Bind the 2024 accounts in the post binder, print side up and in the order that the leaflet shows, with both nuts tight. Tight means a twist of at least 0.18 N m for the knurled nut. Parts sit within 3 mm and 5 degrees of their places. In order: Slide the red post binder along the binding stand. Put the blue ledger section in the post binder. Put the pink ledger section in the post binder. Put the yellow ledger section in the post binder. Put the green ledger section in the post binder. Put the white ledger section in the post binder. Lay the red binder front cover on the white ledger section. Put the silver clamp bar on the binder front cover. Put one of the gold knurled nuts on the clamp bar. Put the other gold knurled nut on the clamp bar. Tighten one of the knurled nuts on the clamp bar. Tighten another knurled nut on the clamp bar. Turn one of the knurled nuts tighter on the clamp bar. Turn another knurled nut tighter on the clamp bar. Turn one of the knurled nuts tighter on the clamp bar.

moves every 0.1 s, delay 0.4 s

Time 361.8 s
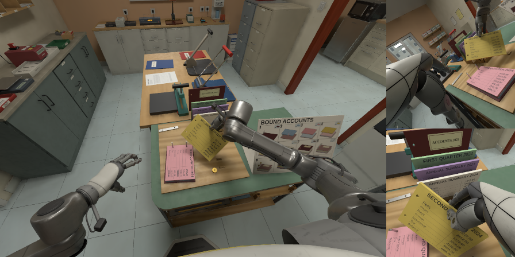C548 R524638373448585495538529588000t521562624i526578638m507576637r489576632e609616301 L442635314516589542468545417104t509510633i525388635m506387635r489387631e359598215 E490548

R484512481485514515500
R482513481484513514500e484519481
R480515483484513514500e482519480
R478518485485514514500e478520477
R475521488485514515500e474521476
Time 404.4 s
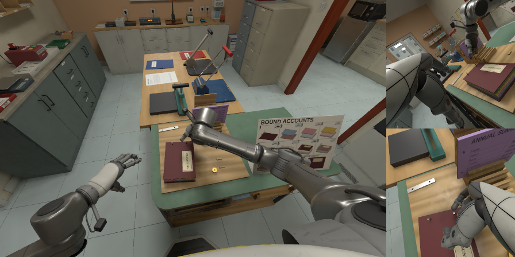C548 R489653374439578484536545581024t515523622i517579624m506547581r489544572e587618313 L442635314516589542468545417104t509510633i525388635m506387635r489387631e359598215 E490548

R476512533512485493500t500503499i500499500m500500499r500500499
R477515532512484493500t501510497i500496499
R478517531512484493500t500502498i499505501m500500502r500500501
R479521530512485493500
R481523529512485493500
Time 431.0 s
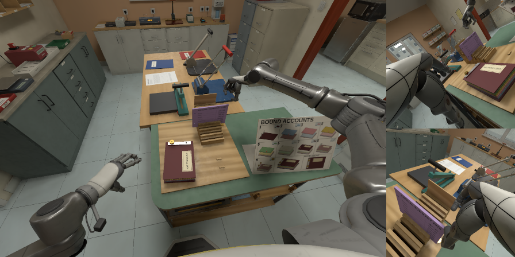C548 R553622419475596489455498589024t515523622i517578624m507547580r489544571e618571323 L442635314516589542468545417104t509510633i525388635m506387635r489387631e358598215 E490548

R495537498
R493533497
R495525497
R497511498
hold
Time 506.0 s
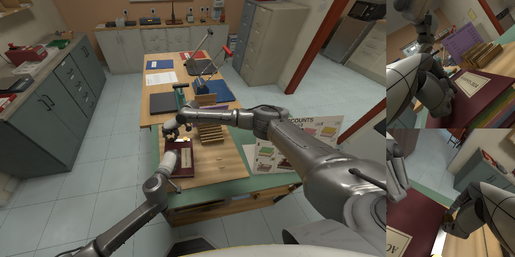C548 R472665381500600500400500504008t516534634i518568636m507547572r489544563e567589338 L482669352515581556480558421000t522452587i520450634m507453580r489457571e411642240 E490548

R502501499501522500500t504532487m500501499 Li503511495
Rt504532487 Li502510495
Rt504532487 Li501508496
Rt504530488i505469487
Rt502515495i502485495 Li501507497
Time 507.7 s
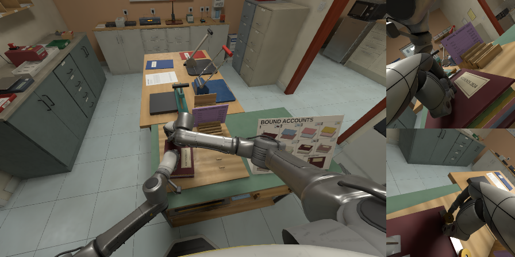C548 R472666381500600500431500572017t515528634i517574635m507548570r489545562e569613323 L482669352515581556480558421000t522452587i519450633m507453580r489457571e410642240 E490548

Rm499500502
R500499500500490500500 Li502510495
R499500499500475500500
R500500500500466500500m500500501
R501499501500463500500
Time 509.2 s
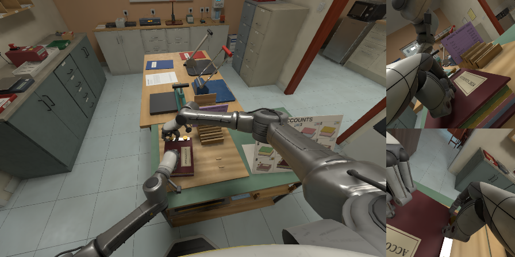C548 R471666380500600498400500500019t515526634i516576635m507547577r489544568e567592338 L482669353514581556480558421000t522452587i518447635m507453580r489457571e410642241 E490548

Rt499495501i500501500r500500505
R502493507t499494501m500500502
R502485508t499493501m500501502
R501477507t499493501
R499478500t500499500 Li501511495
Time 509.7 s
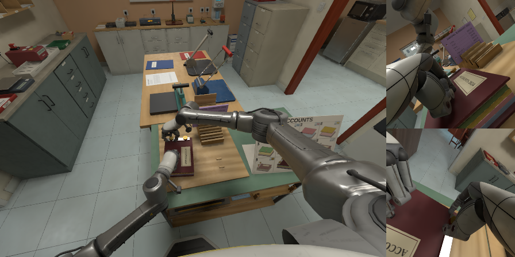C548 R471666380500600498400500499014t515530633i517575636m507547577r489544568e567592338 L482669352514581556480558421000t522452587i518446635m507453580r489457571e410642241 E490548

R499483498 Li501511495
hold
Rt500501500 Li501510496
hold
Rt500501500
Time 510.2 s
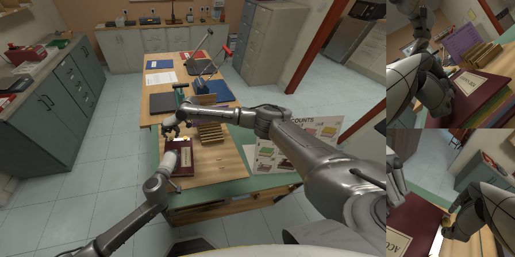C548 R472659381500600500400500499021t514524634i517576635m507547580r489544571e569588338 L482669351514581556480558421000t522452587i518448634m507453580r489457571e410642239 E490548

R500504501t500503500i500499500 Li501511495
R501512504t500507499i500494499m500500498r500500498
R501515504t500502500i500499500m500501500r500499500
R500513502t500498500m500500501r500500501 Li501510496
R500511500r500500501
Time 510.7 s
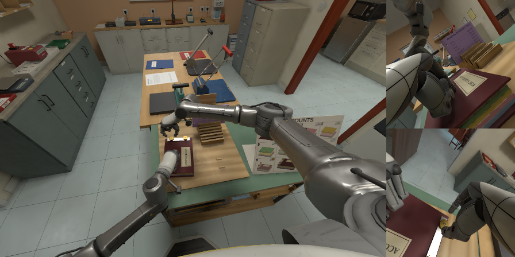C548 R471657381500600500400500498020t514525634i517576635m507547580r489544571e569588339 L482669352514581556480558421000t522452587i518447635m507453580r489457571e410642240 E490548

R501510499 Li503515494
R501507499 Li501511496
Li501512495
R500501499 Li503514494
Li503515493
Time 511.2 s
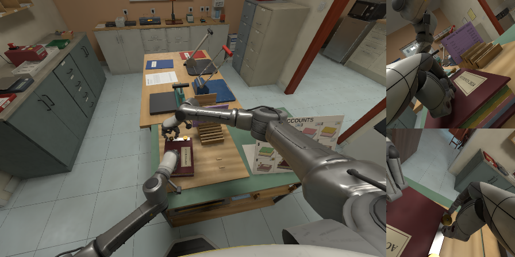C548 R471664383500600500400500498018t515526634i517575635m507547580r489543571e566591338 L482669351514581556480558421000t522452587i518447635m507453580r489457571e411642239 E490548

Rt500501500 Li502513494
Rt501505500i500497500 Li501514494
Rt501506500i499496500 Li502512495
R501501499
Rt501505500i500501500 Li499514493
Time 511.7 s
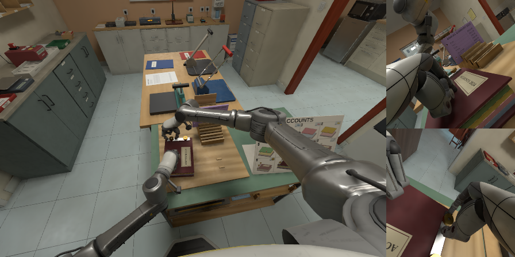C548 R471665383500600500400500498019t514525634i517575635m507547580r489543571e565592337 L482669352514581556480558421000t522452587i521448635m507453580r489457571e410642240 E490548

Rt501505500 Li503512494
hold
Rt501505500 Li502511495
Rt501506500 Li500511495
Rt501509497i501492498m500500499r500500499 Li499510495
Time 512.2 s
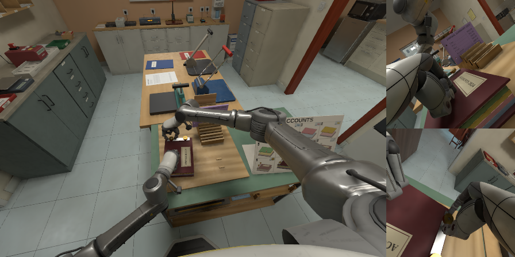C548 R471665383500600500400500498014t515530634i516574636m507547580r489543571e565592338 L483669352515581556480558421000t522452587i519449634m507453580r489457571e410642240 E490548

Rt502520493i502480494m500500497r500500497 Li501511495
Rt503530487i504471489m500500496r500500497
Rt503530487i504471489r500500497 Li501510496
Rt503531487m500500497r500500497
Rt503530487m500500497r500500497 Li502511495
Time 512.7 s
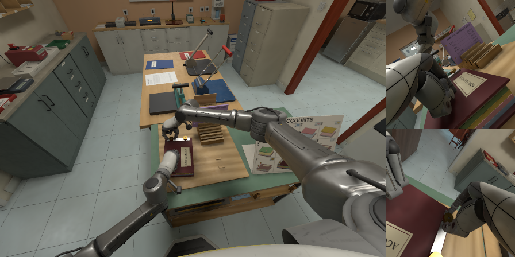C548 R471665383500600500400500498009t516534634i517573635m507547580r489543571e565592338 L482669352514581556480558421000t522452587i519449634m507453580r489457571e410642240 E490548

Rt503530487m500500497r500500497 Li502512495
Rt503530487m500500497r500501497
R499501499500512500500t502530488m500500497r500501497e505513493
R499501499500530500500t502530488m500500497r500501497e514527484 Li503513494
R499501498500543500500t502530487i505472489m500500497 Li502512494
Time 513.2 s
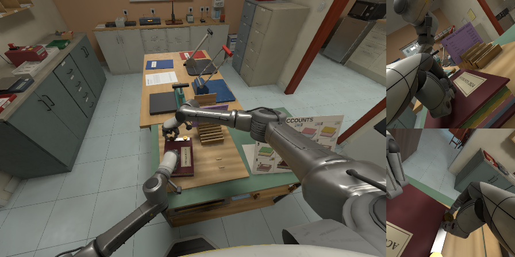C548 R471665383500600500400500498007t516536634i516571634m507547575r489544566e565592338 L482669352515581556480558421000t522452587i519449634m507453580r489457571e410642240 E490548

R499501498500551500500t502530487m500501497r500501498
R499500498501549501500t502530487 Li503513494
R499500499502530501500t503531487m500501498r500502499 Li498512494
R498500497501511501500t503531487 Li500512494
Rt502530487 Li503513494
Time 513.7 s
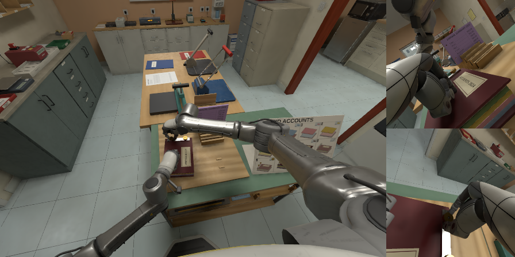C548 R472665383501600499406501534007t516535634i516570634m507547570r489545562e570600332 L482669352515581556480558421000t522452587i519450634m507453580r489457571e410642240 E490548

Rt502530487
Rt501520493i503482494
Rt500505499i501496499 Li502510495
Rt500499500i500501500 Li502509495
Li502509496
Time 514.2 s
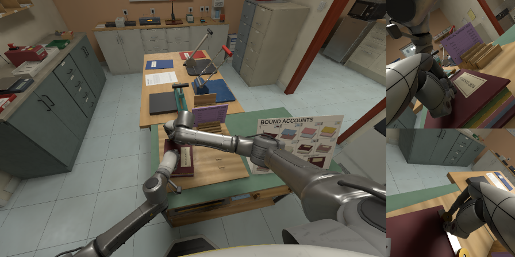C548 R472666383500600500430500572007t516535634i516569634m507548567r489547560e568612324 L482668352515581556480558421000t522452587i519452633m507453580r489457571e410642240 E490548

R498500498 Li501509496
Rt500500499i500501500
Rt500498500i500503500 Li502511495
Rt500498500i500503500
Rt500498500 Li502510495
Rt500498500m500499503r500499502
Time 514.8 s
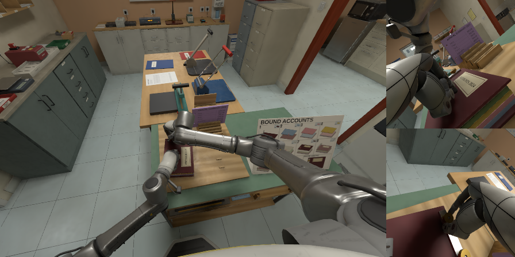C548 R471666383500600500430500572011t516532634i516572635m507548567r489547560e568612324 L483669352515581556480558421000t522452587i520451634m507453580r489457571e410642240 E490548

Rt499496500m500499506r500497506
Rm500500507r500497507 Li503512495
Rm500500507r500498507
Ri500500501m500500503r500499505
R500500499500496500500m499500502 Li502510495
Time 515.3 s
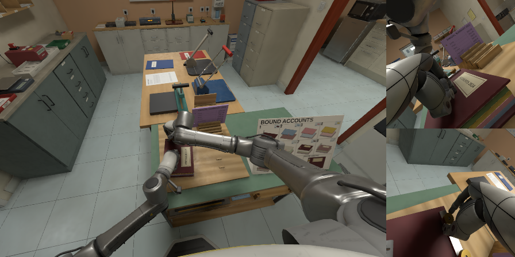C548 R471666383499600500430500572015t515530634i516575635m507548568r489547560e568612324 L483668352515581556480558421000t522452587i519451633m507453580r489457571e410642240 E490548

R500500499500482500500m499500502r500500502
R500499500500469500500 Li501507496
R500499501500463500500m500500502
R501499501500463500500m500500502 Li501507497
R503500503500463500500m500500502e488467521 Li502510496
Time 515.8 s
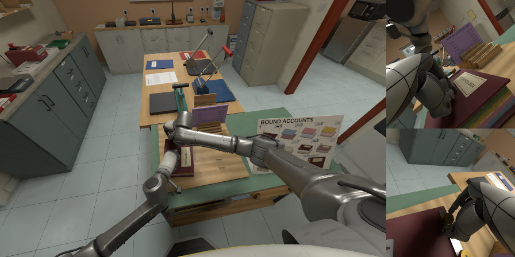C548 R471666383500600500429500570019t515527634i516576635m507547576r489543570e568612324 L483669352515581556480558421000t522453587i519452633m507453580r489457571e410642240 E490548

R503499507500466500500
R502499509501479501500t500502500i500498499 Li501510495
Ri500497499 Li500510495
Ri500499500 Li501511495
Rt500501500i500498500 Li500509496
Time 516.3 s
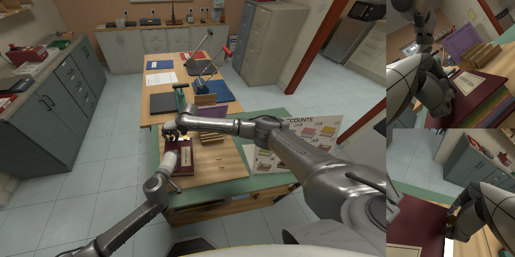C548 R471666382500600499401500517021t514525634i516577636m507547579r489543571e569596336 L482669352514581556480558421000t522452587i519449634m507453580r489457571e410642241 E490548

Rt500502500i500497500 Li500509496
Rt500501500i500498500 Li500510496
Rt500499500i500499500
Ri500500499 Li503516493
R500496507
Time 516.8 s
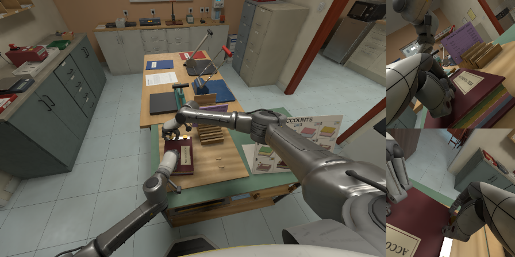C548 R471666382500600499400500500019t515527634i516576636m507547580r489543571e566593338 L482669353514581556480558421000t522452587i518446635m507453580r489457571e410642241 E490548

R500488507t500498500
R500480507i500502500 Li501515494
R500475505501498500500t500504500i500498500
R500480499t501509499i501493499m500500497r500500497
R500488498t500499500i500500501m500500501r500500501 Li502513494
Rm500500501r500500501 Li502512494
Rt499495501i499503501
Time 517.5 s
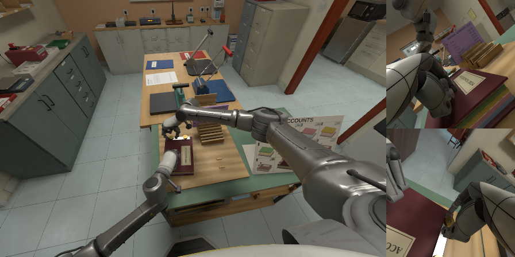C548 R472662383499600500400499500021t514525634i516576635m507547580r489543571e567591338 L482669352515581556481558421000t522452587i520448634m507453580r489457571e411642240 E490548

hold
R500502500t500501500 Li501511495
R500509502i500499500
R500514504
R501514503 Li501511496
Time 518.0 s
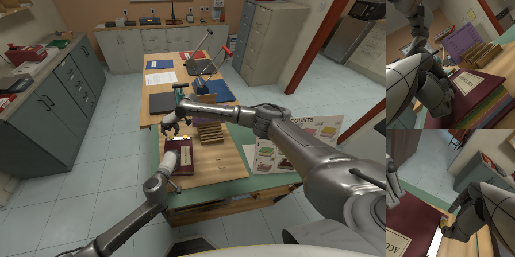C548 R471657383500600500400500498020t514525634i517576636m507547580r489543571e568589339 L482669352515581556480558421000t522452587i519448634m507453580r489457571e410642240 E490548

R500512500
R500511499 Li502512495
R501509499 Li503513494
R501505499
Li501514494
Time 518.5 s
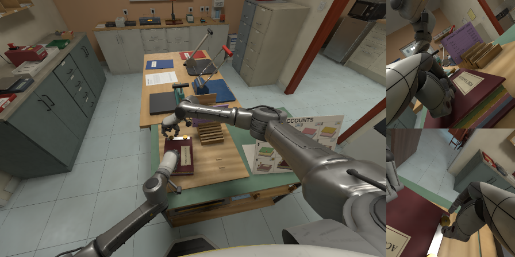C548 R471662384500600500400500498019t515526634i516576636m507547580r489543571e565591338 L483669352515581556480558421000t522452587i518448635m507453580r489457571e411642239 E490548

Li496513494
hold
Rt500501500i500496499 Li498511494
R500501500t501503501i500494500 Li502510495
R500501500i500499500 Li502511495
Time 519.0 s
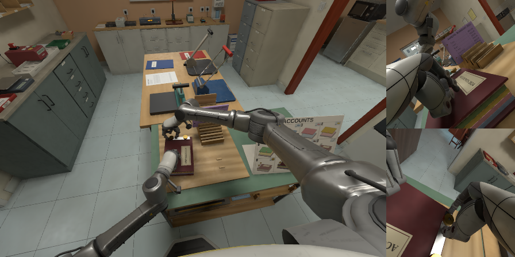C548 R471666384500600500400500498019t514526634i516576636m507547580r489543571e564593337 L482669352515581556481558421000t522452587i527450634m507453580r489457571e411642240 E490548

Rt501504500 Li503512494
Rt501506499 Li503513494
Rt501506500 Li503512494
R500501499500505500500t501505500 Li503512494
R501502499500521499500t501504500
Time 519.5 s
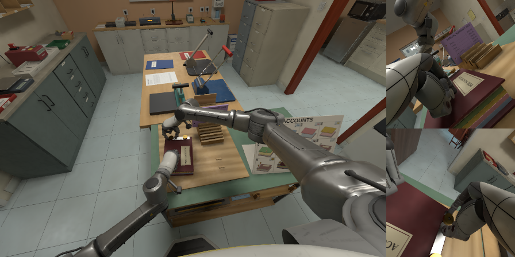C548 R471665385500600500400500498017t515527635i516574636m507547580r489543571e564593337 L483669352515581556480558421000t522452587i520451633m507453580r489457571e410642240 E490548

R500502498500535500500t501506500
R500502498500542501500t500502499i499498499
R499501498500538501500t501513496i501486497m500500498r500500498
R498501498501523501500t502524490i503475492m500500496r500500497
Rt503531486i505470488r500500497
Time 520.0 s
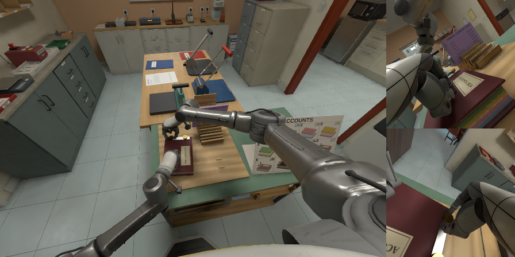C548 R471665385501600500401501511012t516533635i517574636m507547580r489543571e566593336 L483669352515581556480558421000t522452587i519452633m507453580r489457571e410642240 E490548

Rt503531487m500500497r500500497
Rt503531487i505471489m500500497r500500497
Rt502521493i502480494m500500498r500500498
R498500498500500500500t500505499i498495499m500500501r500500501
Rt500500499i497501500m500500502r500500502
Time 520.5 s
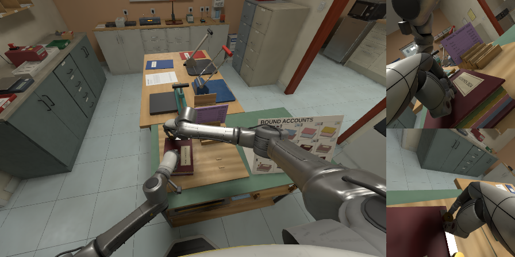C548 R471666385499600500418500557007t516535634i516571635m507547577r489543569e570605330 L483668352515581556480558421000t522452587i519452633m507453580r489457571e410642240 E490548

Rt500500499i499501500r500500502
Rt500500499i499501499
Ri499502500
R500500499t500499500i499504500
hold
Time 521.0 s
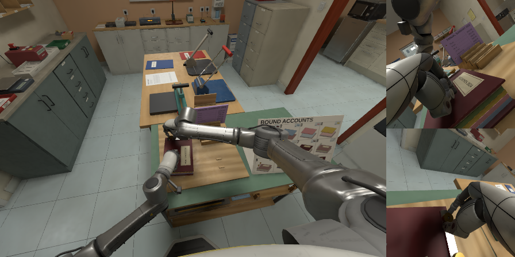C548 R471665385499600500418499557010t516533634i518572635m507547576r489543568e570605330 L483669352515581556480558421000t522452587i519452633m507453580r489457571e410642240 E490548

Rt500499500
Rt500499500i500499500
Ri500498500
Rt500499500i500497500
R500500499500495500500
R500500499500479500500
R500501500500464499500
R500501500500458499500i501496499
R500500498499462500500t500499501
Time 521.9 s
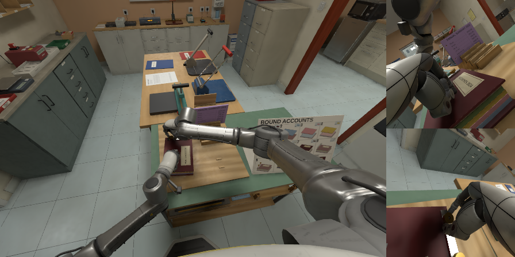C548 R471666384499600500418500557013t515532633i517574635m507547576r489543568e570605329 L483669352515581556480558421000t522452587i519452633m507453580r489457571e410642240 E490548

R499500495498477501500i503493499
R498500492i503491499 Li503511495
Ri504490499
Ri504490498
R498500489i502493499m500500504r500500503 Li502510495
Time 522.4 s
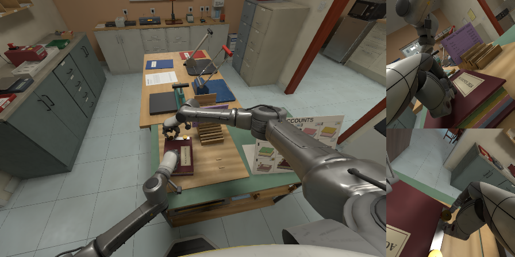C548 R472666386500600501400500502013t516533633i515578636m507547576r489543568e565589338 L483668351515581556480558421000t522452587i519453632m507453580r489457571e410642239 E490548

R497500485t500502501i501492500 Li502509496
R497500482i501493500
R498501485t500503500i501491499
R498501488t501504500i502487499 Li500503498
Rt501504500 Li500502498
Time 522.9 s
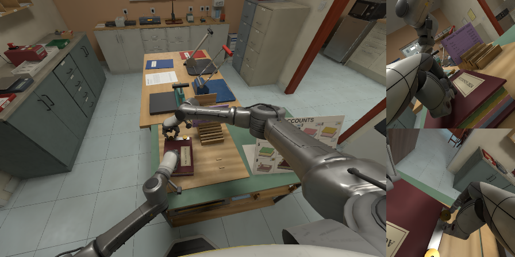C548 R471665385500600501400500500013t516533634i515577636m507547578r489543570e564589338 L483668351515581556480558421000t522452587i520455632m507453580r489457571e410642239 E490548

R499502491498503500500i502486498e501510495 Li499501499
R500503490498520500500t501504500i503483498e510532483 Li500503499
R501502491498537499500t500499500e513548472 Le500500504
R501502493499547500500i502485498e505553467
R499502496500551500500t501510497i503481495 Li499501499
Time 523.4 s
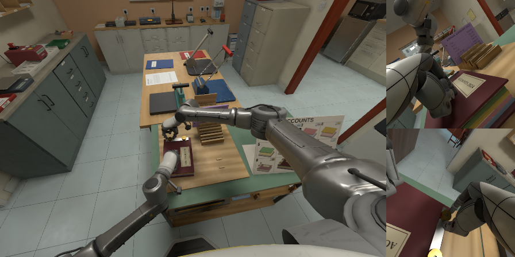C548 R471665383500600501400500501009t516537634i515577638m507547579r489543571e565589338 L483668351515582556480558421000t522453587i520456631m507453580r489457571e410642239 E490548

R501501499500538501500t503524492i505470490m500500497r500500497 Li499501499
R501501499501518501500t504535485i507460483 Li499502499
Rt505535484m500500496r500500497 Li498500500
Rt504534484i506461483m500500497r500500497
Rt504534485m500500497r500500497
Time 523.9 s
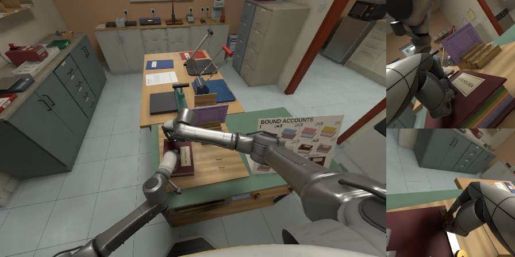C548 R470665382500600499425500566008t516536635i516573637m507547580r489543571e568610326 L483668351515582556480558421000t522453587i520455632m507453580r489457571e409642241 E490548

Rt504529488i505465486 Li498499500
Rt501512496i502485496m500500499r500500501
Rt500500499i501500500m500500502r500500502 Li497497500
Rt500499500i500501500m500500502
Li497497501
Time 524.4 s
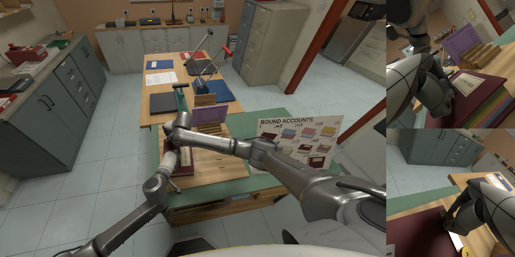C548 R470665382499600500430499572006t516537635i516572637m507547574r489543566e567614323 L483668351515582556480558421000t522453587i520455632m507453580r489457571e409642241 E490548

Rt500499500i500500499 Li497496501
Rt500498500i500501500 Li497497501
Rt499494500i500503499m500500501r500500501 Li498499501
Rt499492500i500503499m500500502r500500502 Li497497501
Rt499492499m500500502r500500503 Li498500500
Rt499495500i499500499m500500502 Li499501499
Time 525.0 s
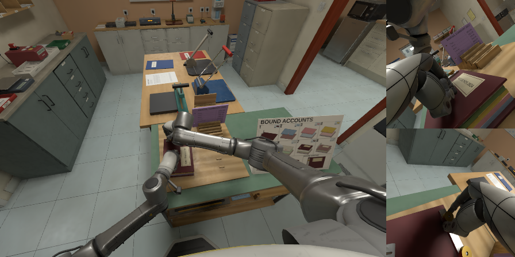C548 R470665382499600500431499572010t516535635i517575637m507547576r489543567e567614323 L483668351515582556480558421000t522452587i520453632m507453580r489457571e409642241 E490548

Ri499498499m500500503r500500502 Li499501500
Rt500499500 Li499502499
Li499502499
hold
R500493500 Li500503499
R500485500500499500500
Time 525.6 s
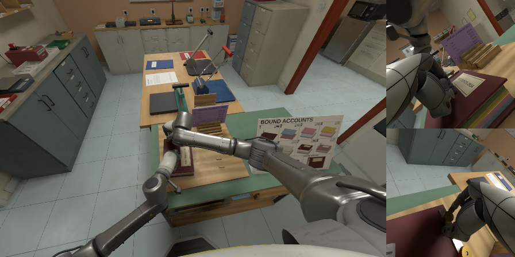C548 R470665382499600500431499572020t514526634i516578636m507547578r489543570e567614323 L483668351515582556480558421000t522452587i520454632m507453580r489457571e409642241 E490548

R501481501500495500500 Li500503498
R501483502500489499500
R501489503499483499500
R500494503499478500500
R501498503500476501500 Li500503499
R501499503500476501500
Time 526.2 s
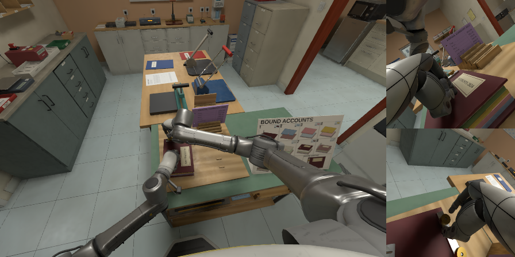C548 R470660382499600500429499570020t514525634i516577635m507547580r489543571e568612325 L483668352515582556480558421000t522452587i520455632m507453580r489457571e409642241 E490548

R501498503500476500500 Li500504498
R501498503499476500500 Li501506497
R501498503499476500500
R501498503499476500500 Li501507497
R500499502499483500500
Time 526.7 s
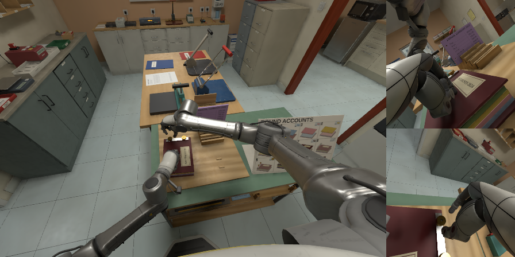C548 R471658384500600501408500538020t514525634i516577635m507547580r489543571e571601332 L483668352515581556480558421000t522452587i520455631m507453580r489457571e409642241 E490548

hold
R501499499500499500500 Li499508496
hold
Li500510495
R500501500t500501500i500499500 Li502507497
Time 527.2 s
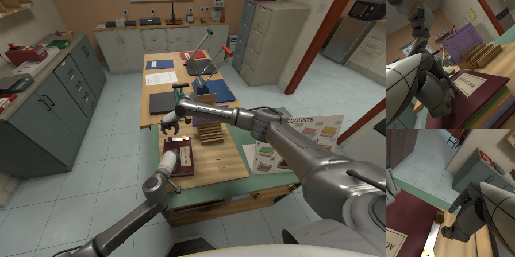C548 R471657385500600500400500499020t514525634i516577635m507547580r489543571e566591338 L482668352515581556481558421000t522452587i523455632m507453580r489457571e409642241 E490548

R497506496t500503500i500497500
R496513491t500501500i500499500 Li501506497
R498515491 Li502507496
R500513496 Li502506497
R501512499 Li500504498
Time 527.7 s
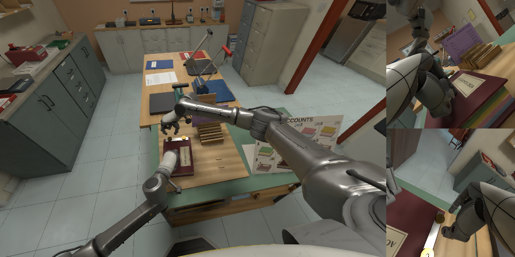C548 R471657385500600500400500498020t514525634i516577635m507547580r489543571e565591338 L482668352515581556480558421000t522452587i520456632m507453580r489457571e409642241 E490548

R500511500 Li500503498
R499507500
R500503500 Li499502499
hold
Li500503498
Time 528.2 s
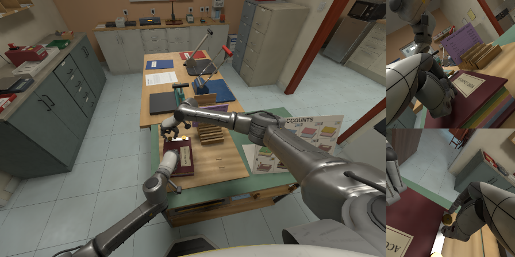C548 R470663382500600500400500498019t515527634i516576635m507547580r489543571e565595336 L483668352515581556480558421000t522453587i520456632m507453580r489457571e409642241 E490548

R500500500
R501491500i500499500
R503480500e508488505
R516479502 Li499503499
R532487503 Li500504499
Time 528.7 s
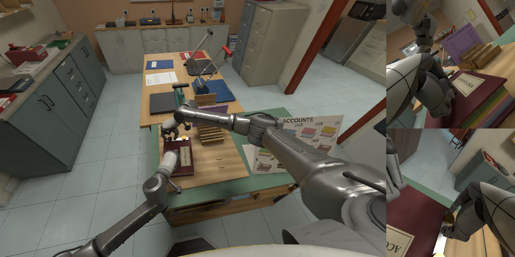C548 R470665382500600500400500498019t515526634i516576635m507547580r489543571e564596336 L483668351515581556480558421000t522452587i520454632m507453580r489457571e409642241 E490548

R543495504 Li500505498
R546499505 Li501506497
R532500504
hold
hold
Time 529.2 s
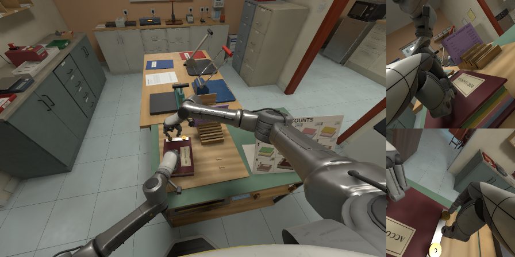C548 R477659383500600501400500498019t515526634i516575635m507547580r489543571e572592337 L483668351515581556480558421000t522452587i520454632m507453580r489457571e410642241 E490548

hold
R500500500
hold
R500502500
R499508499 Li501506497
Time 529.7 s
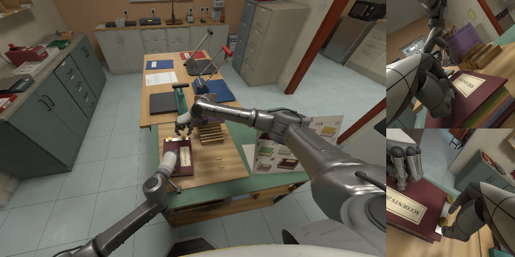C548 R489658384500600500400500498019t515526634i516575635m507547580r489543571e582592335 L483668351515581556480558421000t522452587i520455632m507453580r489457571e409642241 E490548

R499512499
R500512499
R500511500
R500510499
R499508499
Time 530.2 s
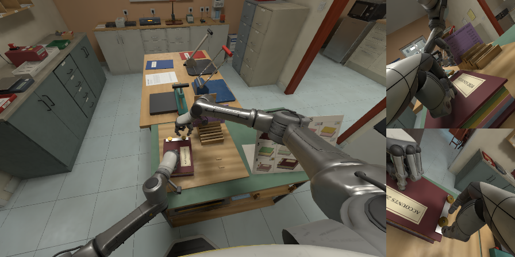C548 R489660384500600500400500498019t515526634i516575635m507547580r489543571e581592335 L483668352515581556480558421000t522452587i520455632m507453580r489457571e409642241 E490548

R500504500
hold
Ri500501500
hold
Rt501502500i500498500
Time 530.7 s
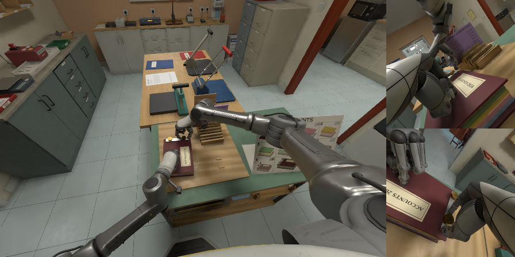C548 R489665384500600500400500498018t515526634i516575635m507547580r489543571e580595333 L483668352515581556480558421000t522452587i520455632m507453580r489457571e409642241 E490548

Rt501506500i500494500
R501501501t501509500i500491500
Rt500503499i500497499
Rt501506498i501496498m500500498r500500498 Li501507497
Rt500505498m500500497
R500501500500504500500t500506499r500501497
R501501500500515500500t500506499m500500498 Li499509496
